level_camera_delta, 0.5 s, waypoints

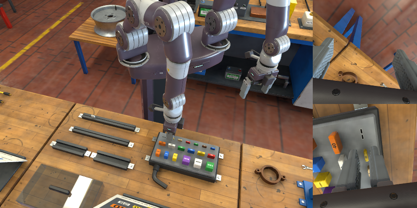R 63 780 524, 0 100 0, 29 0 96, 19. L 404 639 642, 0 100 0, 96 0 29, 94. Base. Camera 855, 0 74 67, 100 0 0

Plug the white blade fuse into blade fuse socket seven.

R330495566500500500507 L499500500500500500500
